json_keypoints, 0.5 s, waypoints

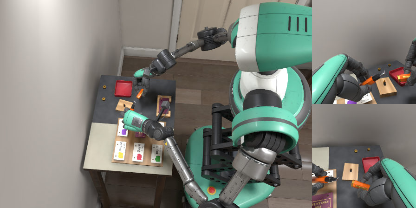R 490 -75 812, 0 39 -92, 85 -48 -21, 4, tips 16 34 124, 16 60 125, 7 45 63, -10 43 56, -22 42 51. L 519 28 806, 25 -59 -77, -95 1 -32, 9, tips 16 -33 125, 25 -57 126, 7 -57 126, -10 -42 57, -20 -38 54. Base. Camera 381 687 1988, 3 -52 -85, -99 -11 4
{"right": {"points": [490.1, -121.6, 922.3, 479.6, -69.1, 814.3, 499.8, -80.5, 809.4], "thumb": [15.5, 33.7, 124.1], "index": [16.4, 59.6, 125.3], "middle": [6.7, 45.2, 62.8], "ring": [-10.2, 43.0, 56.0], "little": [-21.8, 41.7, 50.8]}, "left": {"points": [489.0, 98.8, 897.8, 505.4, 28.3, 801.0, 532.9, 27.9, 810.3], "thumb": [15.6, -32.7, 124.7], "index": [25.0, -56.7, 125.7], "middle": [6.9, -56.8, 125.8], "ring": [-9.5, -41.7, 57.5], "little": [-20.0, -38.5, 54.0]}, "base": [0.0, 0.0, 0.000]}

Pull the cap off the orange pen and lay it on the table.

{"right": {"points": [445.4, -146.4, 890.4, 475.0, -97.5, 784.4, 489.3, -111.5, 783.9], "thumb": [16.9, 43.7, 121.4], "index": [17.7, 50.3, 122.2], "middle": [6.6, 45.3, 62.8], "ring": [-10.6, 42.6, 55.5], "little": [-21.4, 41.7, 50.8]}, "left": {"points": [484.0, 104.6, 885.9, 494.5, 8.1, 814.7, 514.3, 10.6, 816.9], "thumb": [21.3, -74.7, 102.7], "index": [19.0, -35.3, 114.9], "middle": [4.4, -35.0, 113.0], "ring": [-9.6, -41.6, 57.4], "little": [-19.3, -38.5, 54.5]}, "base": [0.1, -0.1, 0.000]}
